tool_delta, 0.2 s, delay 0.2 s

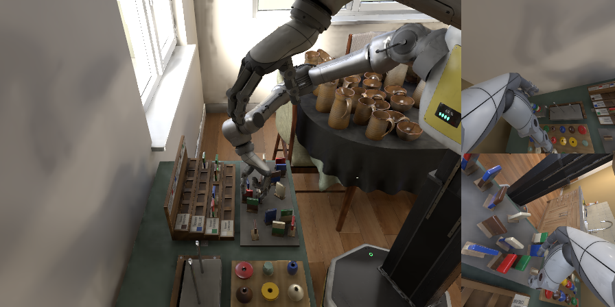R 52 785 732, -26 87 -43, 95 15 -26, 30, tips 13 19 134, 16 83 135, 7 47 80, -11 43 71. L 53 290 489, 0 100 0, 91 0 41, 104, tips 9 10 133, 25 -112 135, 6 -113 135, -11 -113 131. Base. Camera 888, -2 64 77, 100 3 0

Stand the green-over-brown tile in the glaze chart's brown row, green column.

R503501503499500498499t500500500m500500500r500500500 L500501500 B500500500
